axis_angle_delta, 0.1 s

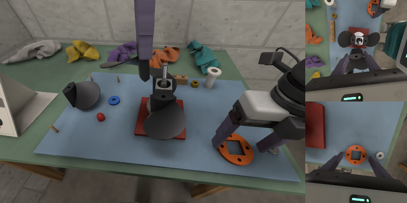R 281 -223 43, 0 0 -100, -10 -99 0, 104. L 403 18 246, -1 4 -100, -99 -15 1, 61. Base. Head 0 48. Camera 149 0 355, 67 0 -74, 0 -100 0

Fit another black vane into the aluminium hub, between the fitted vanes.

right position: 0.0 0.0 0.0
left position: -1.1 -0.8 -1.1; rotation: 0.00 0.00 -1.00 10.5; gripper: 5.1
base: 0.0 0.0 0.0
head: -0.1 -0.1
